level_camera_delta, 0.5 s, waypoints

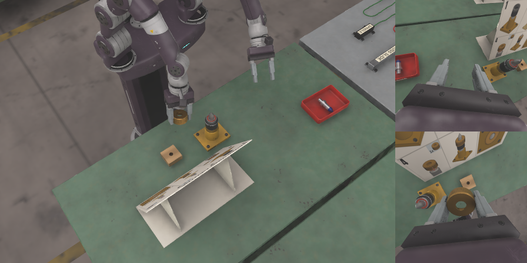R -120 1155 804, -5 96 -27, -92 -15 -36, 58. L 200 1159 982, 12 64 -76, -99 0 -15, 56. Base. Camera 1379, -4 84 54, 100 5 0

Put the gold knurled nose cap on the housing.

R613518557532450501490 L500500500 B500500500
